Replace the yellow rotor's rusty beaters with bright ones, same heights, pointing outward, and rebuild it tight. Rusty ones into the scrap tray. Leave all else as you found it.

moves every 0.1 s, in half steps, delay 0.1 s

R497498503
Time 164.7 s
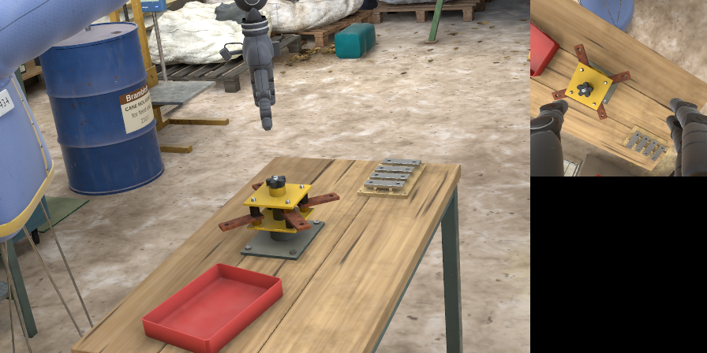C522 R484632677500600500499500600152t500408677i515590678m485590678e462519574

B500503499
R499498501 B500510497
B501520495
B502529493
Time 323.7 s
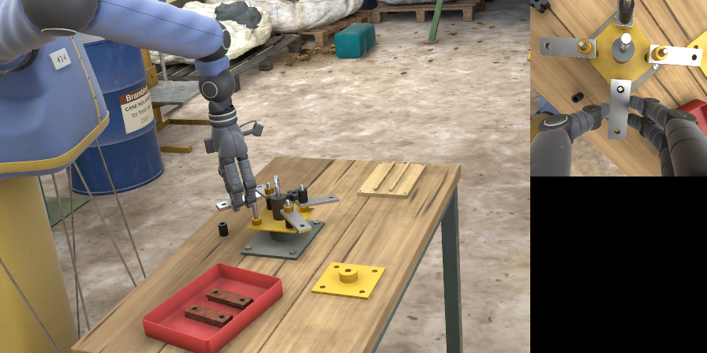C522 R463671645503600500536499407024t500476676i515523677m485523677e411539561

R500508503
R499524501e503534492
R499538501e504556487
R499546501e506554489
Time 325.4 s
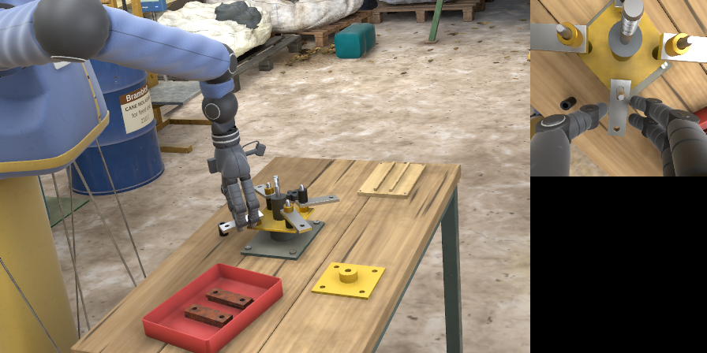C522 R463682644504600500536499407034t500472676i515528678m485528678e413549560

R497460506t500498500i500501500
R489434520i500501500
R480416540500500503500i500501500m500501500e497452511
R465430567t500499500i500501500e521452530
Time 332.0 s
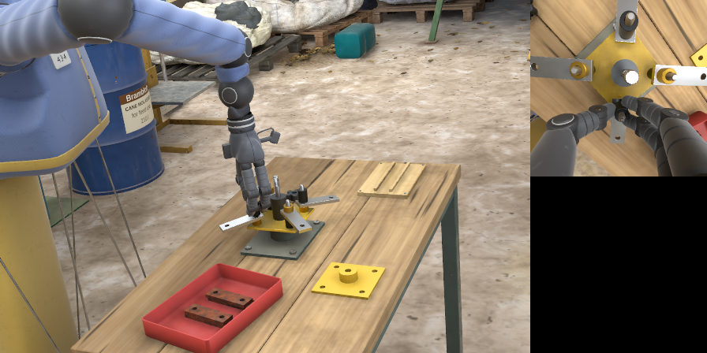C522 R471677649502600496535495406007t500485675i515514677m485516677e422545568

R499496501t500512495i500490497m500488496
Rt500504499i500497499m500496499
R499496501t500499500i500501500m500501500
Rt500498500i500502500m500502500
Rt500497500i500503500m500504500
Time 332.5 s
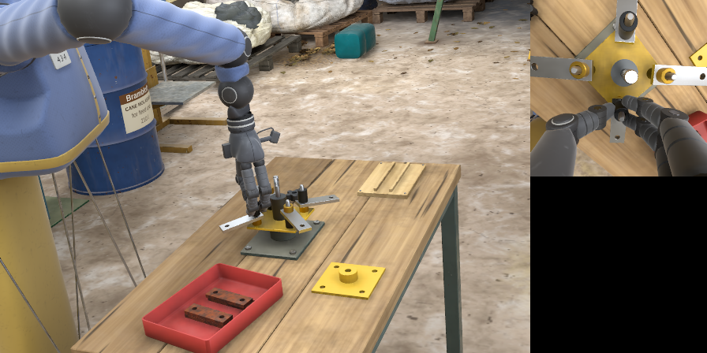C522 R471677648502600496535495406010t500483676i515515677m485517677e422545568

Rt500497500i500504500m500504500
Rt500492500i500508500m500508500
Rm500505500
Rt500495501i500506501
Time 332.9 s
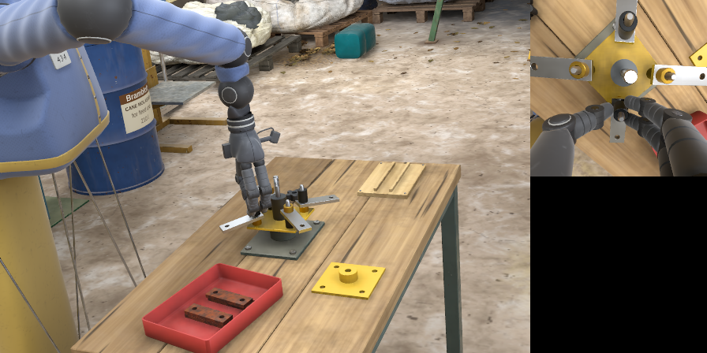C522 R471677648502600496535495406021t500478676i515520677m485522677e422545568

R497496503t500496501i500505501m500503501
R499482501500502500500t500489501i500511501m500510501
R501462499500506500500t500490500e489478500
R511438489500522500500m500508500
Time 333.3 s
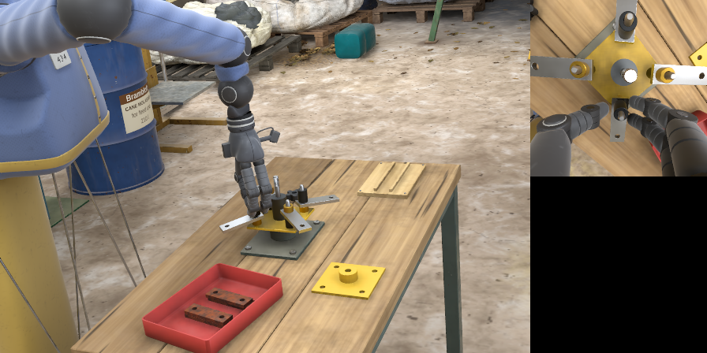C522 R471675648502600496534496406038t500469677i515529678m485529678e421542568

R523422475500542500500
R532426462500560500500
R540440455500572500500e476484487
R544456450501578501500e482492490
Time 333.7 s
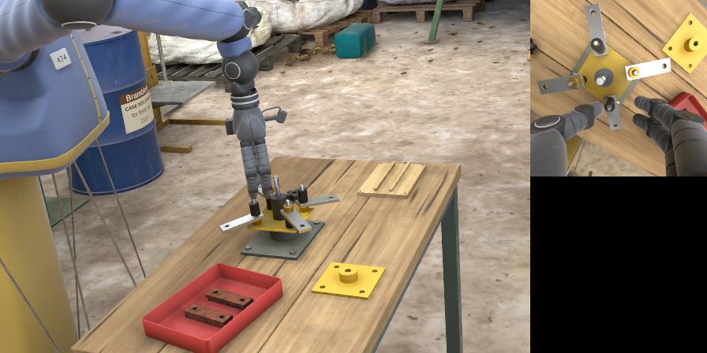C522 R477660642500600496499496400048t500464677i515534678m485534678e415536565

R547464450500580500500e486488494
R545476449500582500500e492478503
R545482449500582500500e494486500
R547488448500582497500e496508493
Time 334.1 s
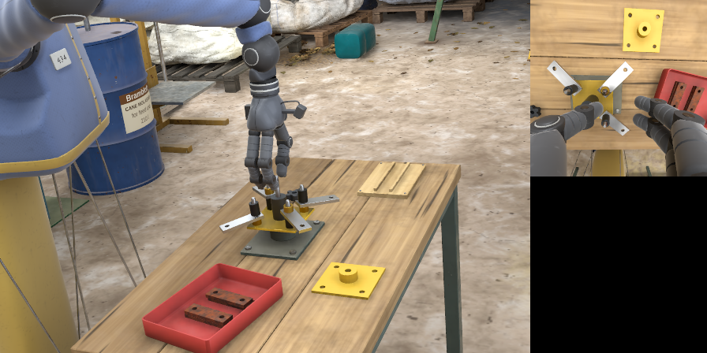C522 R488654630498600498441497419048t500464677i515534678m485534678e412532564

R545496446499584499500e499522490
R545504446499584499500e504528493
R547508448497582497500e506528494
R545514449497582497500e506528494
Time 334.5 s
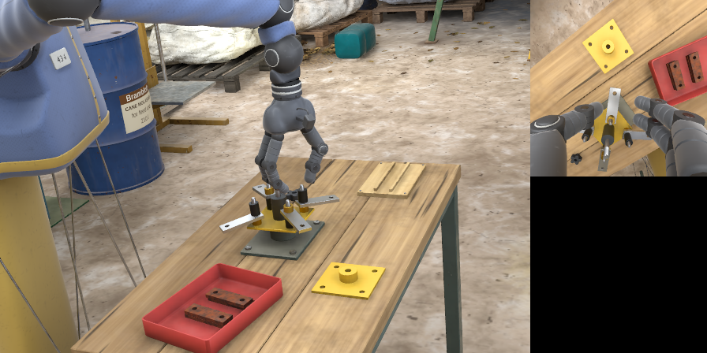C522 R498654618497600500405497470048t500464677i515534678m485534678e413537563

R544520450499582496500e510534496
R544528450499580496500e516540499
R541538450497578497500e517542500
R540552452497574497500e523550503
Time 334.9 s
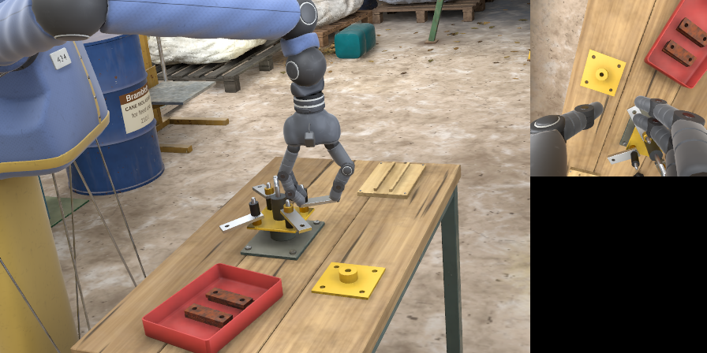C522 R509660606498600501405498531048t500464677i515534678m485534678e416544563

R538564456497570497500e524552504
R530582467499556499500e525558506
R520596477500540497500e521562504
R510584487497522497500
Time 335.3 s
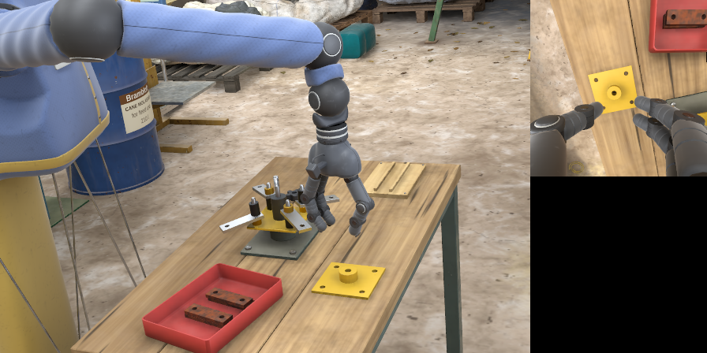C522 R516673598499600501427499569048t500464677i515534678m485534678e420553564

R501558499
R499528504500500497500
hold
hold
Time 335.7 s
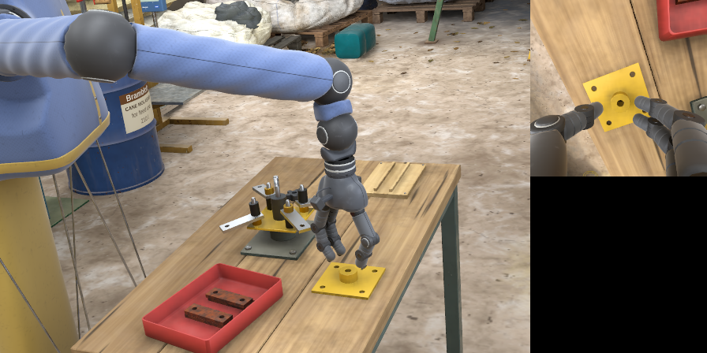C522 R518688596499600500435499576048t500464676i515534678m485534678e422560564

hold
R499508504
R499518504
R497524503
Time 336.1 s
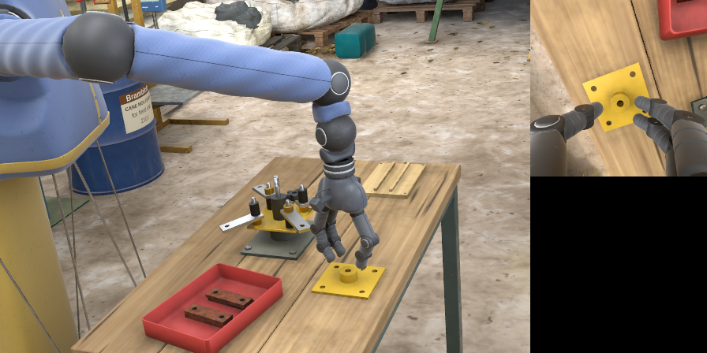C522 R518689596500600500435500576048t500464676i515534678m485534678e422562564

R499524501
R497524503
R497522503
R497512503
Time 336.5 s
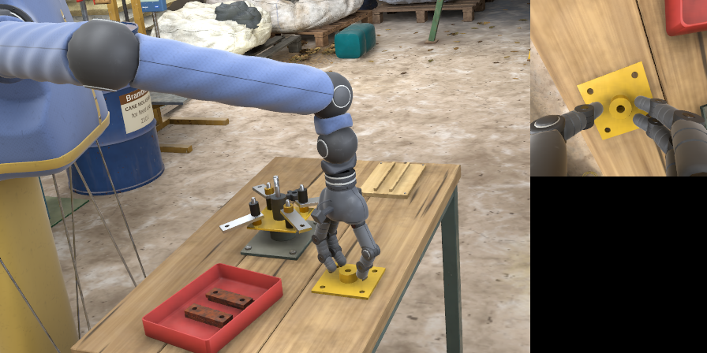C522 R518695596500600500435500576048t500464676i515534678m485534678e423564564

R500500503
hold
hold
Rt500504500i500495500m500496500
Rt500512500i500488500m500488500
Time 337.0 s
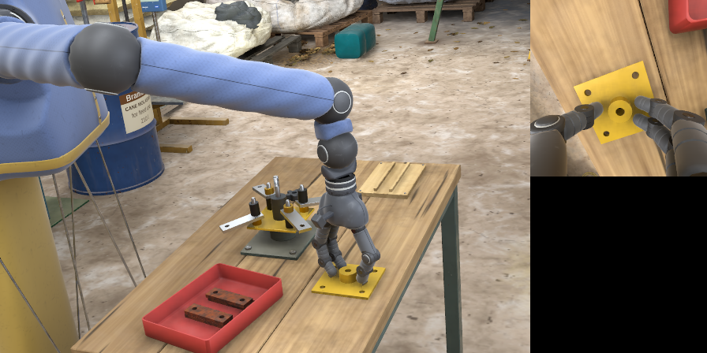C522 R518697596500600500435500576047t500465677i515533678m485534678e423565565

Ri500488500m500488500
Rt500512500i500487500m500488500
Rt500501499i500499499m500499499
Rt500507497i500494497m500495497
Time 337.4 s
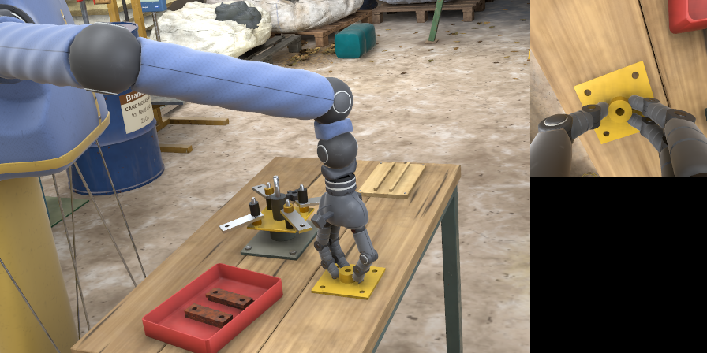C522 R518696597500600500435500576027t500474677i515524679m485525679e423565564

Rt500515493i500488494m500489495
Rt500519492i500485494m500485495
R499492501
R499476501t500519493i500484495m500485495
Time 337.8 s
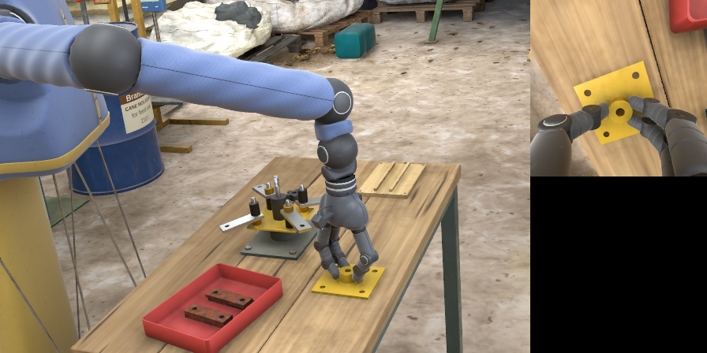C522 R518697596500600500435500576025t500476675i515523677m485524677e423566564

R499456504
R496426510e493462499
R490400516
R487390524
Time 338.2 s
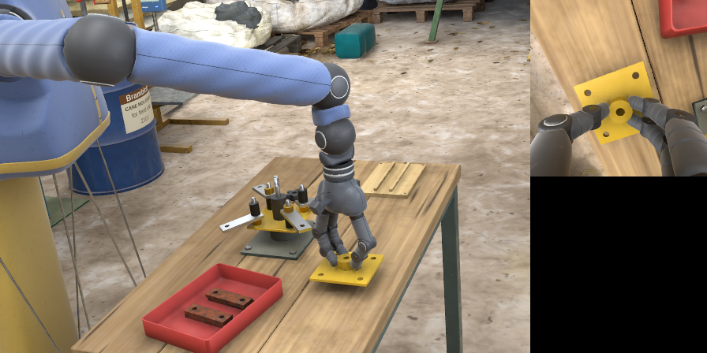C522 R517684598500600500435500576025t500476676i515523678m485524677e420558563

R480396534
R475406545
R470412558e493458504
R465422567e497436514
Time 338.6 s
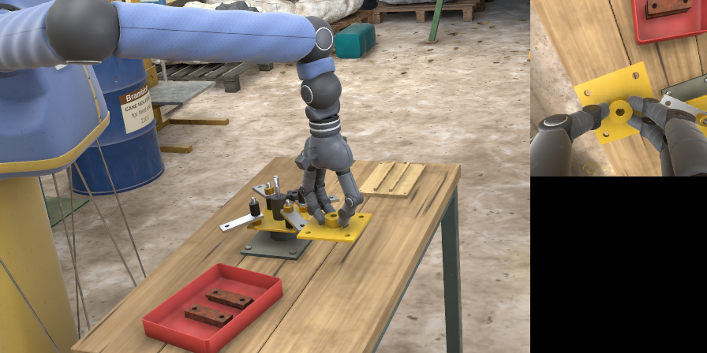C522 R512664607501600500435500576025t500476676i515523678m485524677e416549562

R459430572e499440516
R456440581e499456513
R453450583e501450518
R452460585e506456520
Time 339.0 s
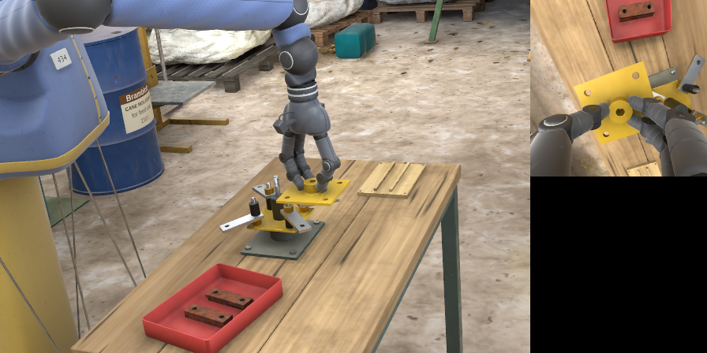C522 R504654621501600500435501576025t500476676i515523678m485524677e415539564

R452466588501498501500e509472517
R451476589e513488516
R451484589e517494517
R452498588e524500518
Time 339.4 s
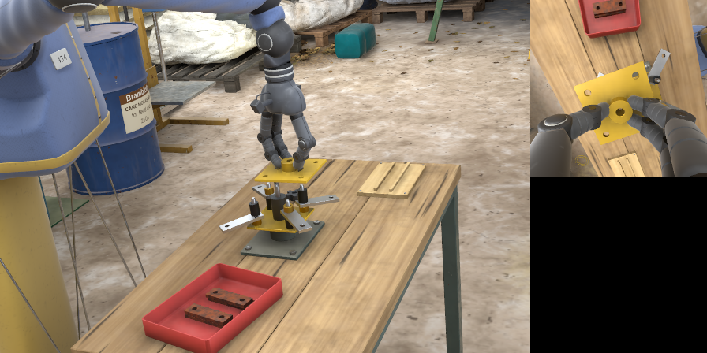C522 R492648641500600500434501575025t500476676i515523678m485524677e418531569

R456510581e527506518
R472522548e520514511
R489526517
R497516503
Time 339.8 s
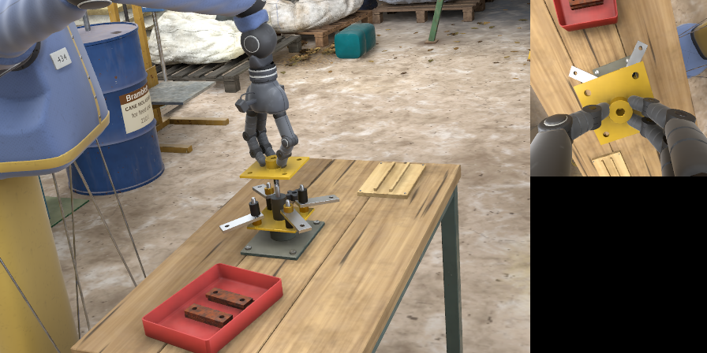C522 R486653652500600499434500575025t500476676i515523678m485524677e422531572

hold
hold
hold
hold
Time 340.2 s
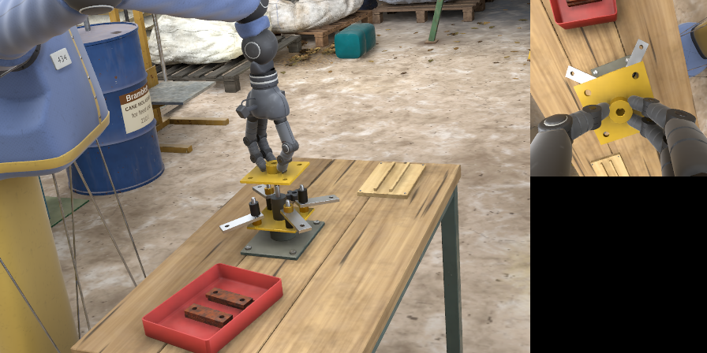C522 R486655652500600500434500575025t500476676i515523678m485524677e422533572

hold
hold
hold
R497496503500500503500
R499500504
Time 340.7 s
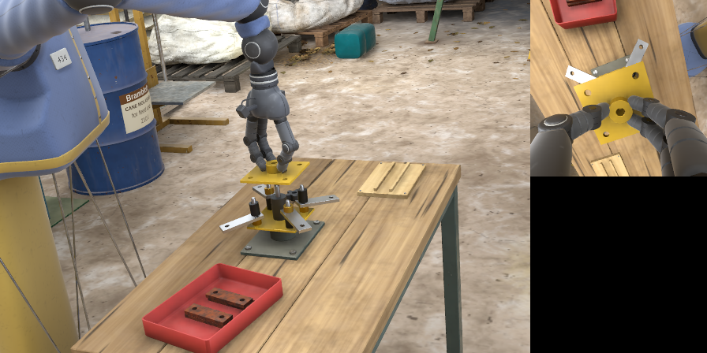C522 R486655652500600500434499575025t500476676i515523678m485524677e422533572

R500508503
R499512501
R499506501
R497498503
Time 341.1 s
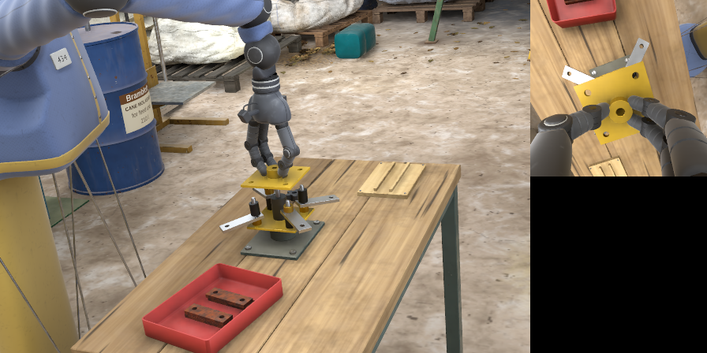C522 R486658652498600500434499575025t500476676i515523678m485524677e424535572

R497492503
hold
R497494503
R497508503499498501500
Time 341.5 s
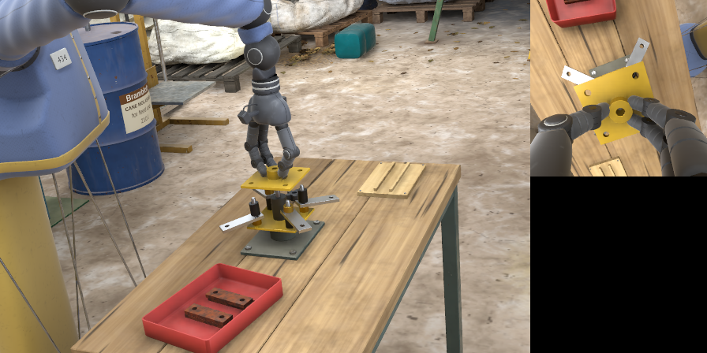C522 R486658652499600500434499575025t500476676i515523678m485524677e424535572

R499522501
R500530503
R499532501e507522499
R497526503e506520497
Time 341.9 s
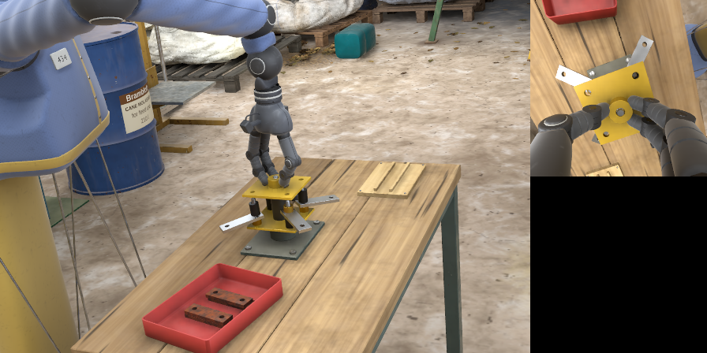C522 R486666652498600500433499575025t500476676i515523678m485524677e426539573

R497516503e503516497
R497504503e500508497
Re499506496
hold
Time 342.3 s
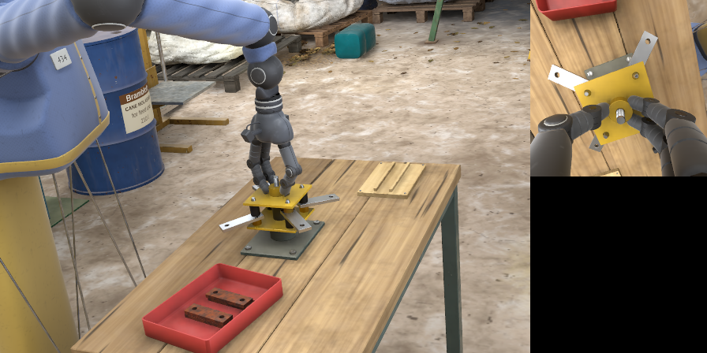C522 R486669652498600500433499575025t500476676i515523678m485524677e427541573

hold
hold
hold
hold
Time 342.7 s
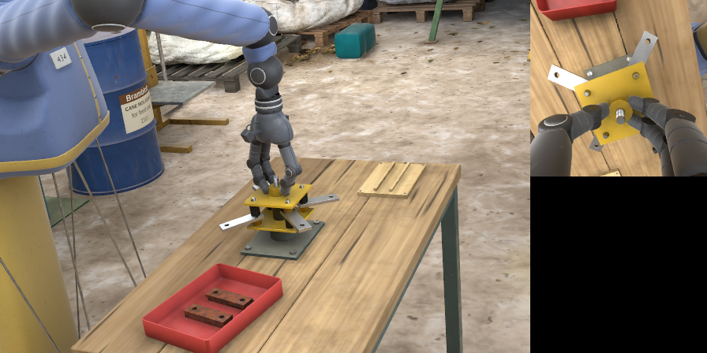C522 R486669652498600500433499575025t500476676i515523678m485524677e427541573

R499500501t500514495i500488496m500488497
R499498501t500505499i500496499m500496499
Rt500499500i500501500m500501500
Rt500498500i500502500m500502500
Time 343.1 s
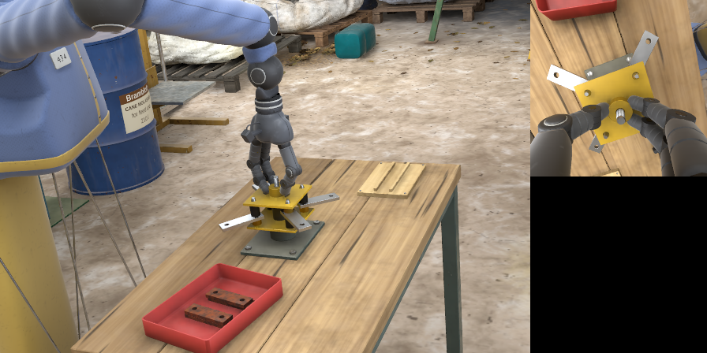C522 R486669652498600500433499574026t500476676i515524678m485524678e427541573

Rt500497500i500503500m500503500
Rt500496500i500504500m500504500
Rt500491500i500510500m500509500
hold
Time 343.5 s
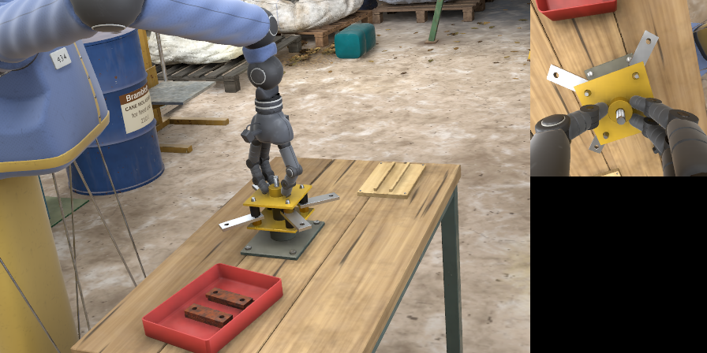C522 R486669652498600500433499574037t500470676i515529678m485530678e427541573

Ri500506500m500505500
R499496504
R500482508
R500466517e500484506
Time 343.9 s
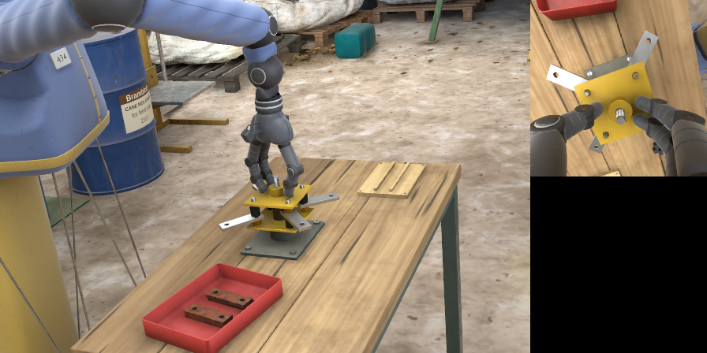C522 R486668653498600500433499575047t500465676i515535678m485535678e427541573

R507454549e518472527
R516448586e541470549
R523462613500502500500e562478573
R524486626e571494582
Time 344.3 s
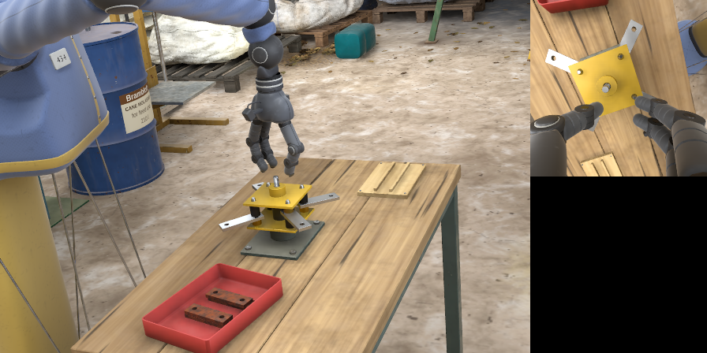C522 R489659669498600500434499575048t500465676i515535678m485535678e435534584

R524510626500500497500e574510585
R524528623e574522588
R520548613e571538588
R517570602501502499500e565554582
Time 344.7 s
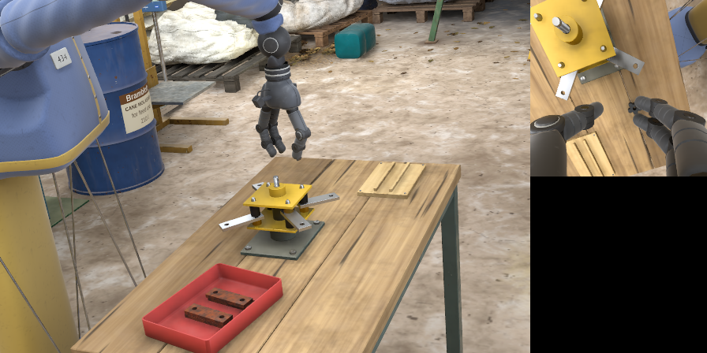C522 R494665695499600499434500575048t500465676i515535678m485535678e452538605

R513590578e554570562
R509602551e541576544
R503588523
R499560507
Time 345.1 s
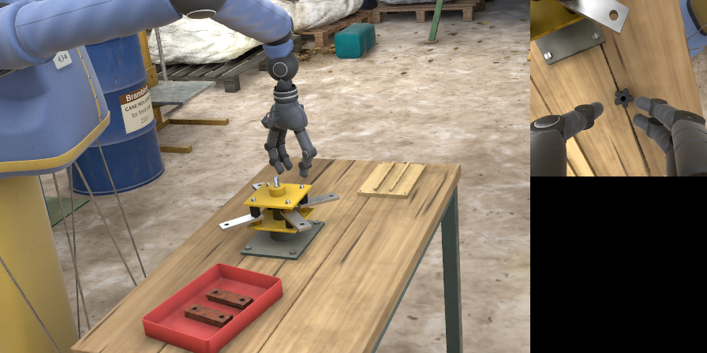C522 R496685707499600500434499576048t500465676i515535678m485535678e461552617

R497530500500500497500
hold
hold
hold
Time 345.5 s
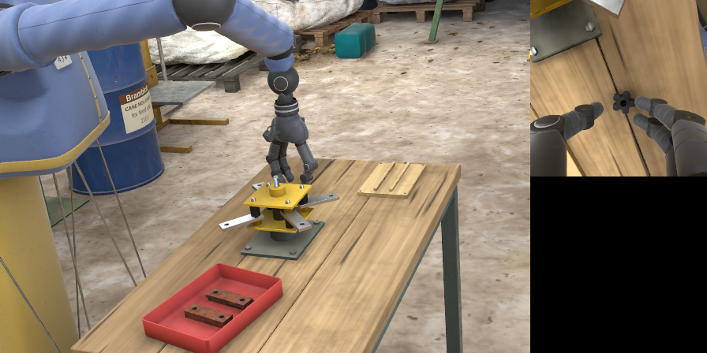C522 R496689707500600500434500575048t500465676i515535678m485535678e462555617

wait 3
R499498501
hold
R499498501
hold
R499498501
R497500503
R492506508
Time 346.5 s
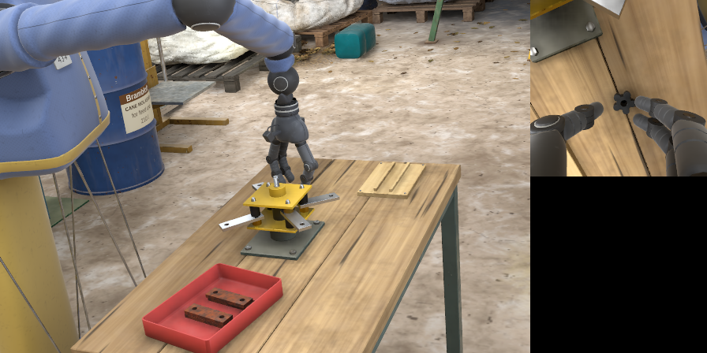C522 R496690707500600500434500576048t500465676i515535678m485535678e462555617

R490514513
R493528510
R494536506
R496532504
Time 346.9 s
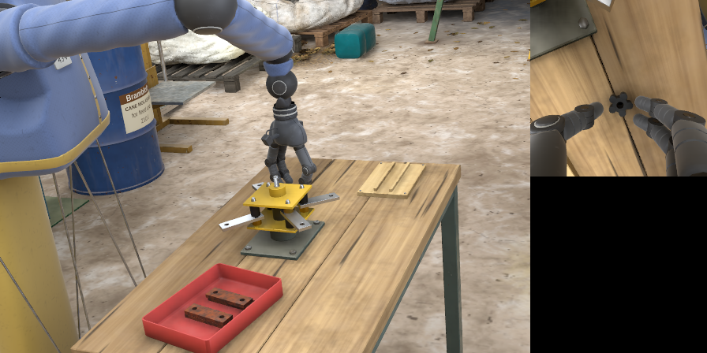C522 R495694709500600500434500575048t500465676i515535678m485535678e463559619

R499520501e503512503
hold
R499498501
hold
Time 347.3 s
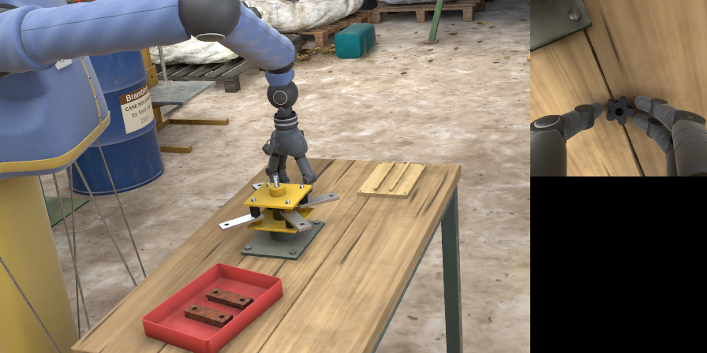C522 R495698709500600500434500575048t500465676i515535678m485535678e464560619

hold
Rt500506500i500493500m500494500
Rt500511500i500488500m500489500
Rt500511500i500488500m500489500
Rt500511500i500488500m500488500
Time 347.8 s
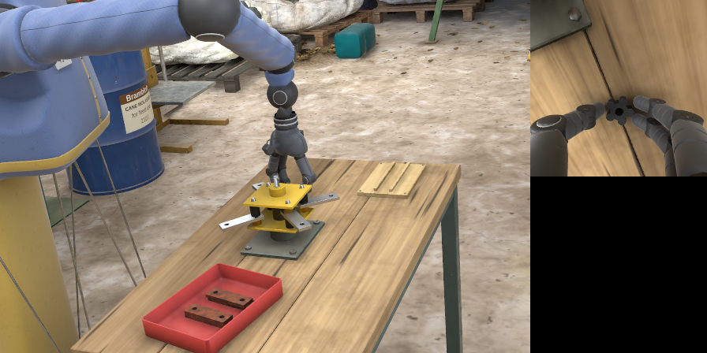C522 R494698709500600500434500576038t500469676i515530678m485530678e464560619

Rt500500499i500499500m500500499
Rt500503498i500498498m500498498
R499500501t500508496i500495497m500495497
Rt500510497i500493497m500494498
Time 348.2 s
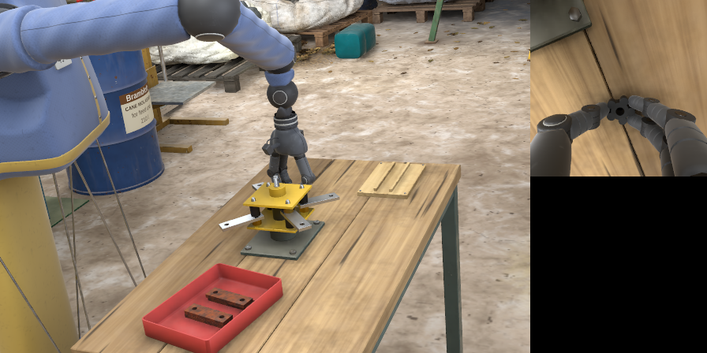C522 R495698709500600500434500576027t500474676i515524678m485524677e464560619

R497490503t500510497i500493498m500493498
R499472501
R499446499i500492498
R497414492
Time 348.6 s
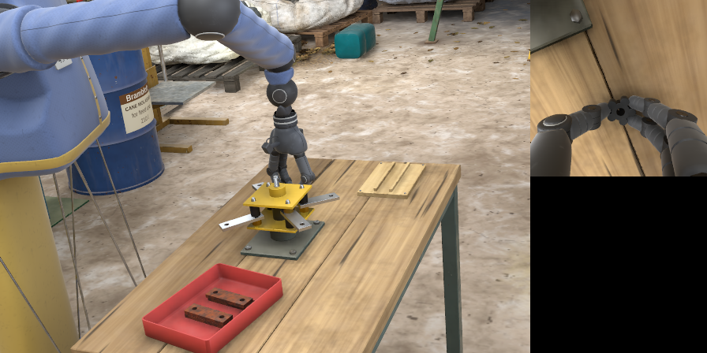C522 R495696709500600500434500576025t500476675i515524677m485524677e463559619

R493390479e473430470
R491382463e462422456
R489388446e452428443
R486398429e443440432
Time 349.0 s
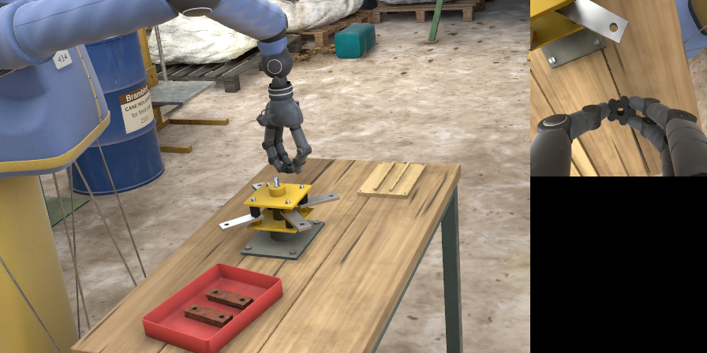C522 R493672702501600500434500576025t500476675i515524677m485524677e454541608

R483410412e435450421
R481428400e428460417
R480444390e424470415
R477460384e421486412
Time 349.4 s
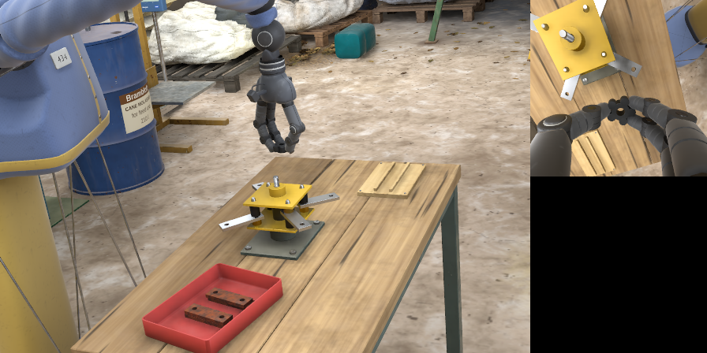C522 R490654682501600500434500575025t500476675i515524677m485524677e438531590

R477476384e421498415
R477498387e428512422
R483514410e446520441
R490528453e477524469
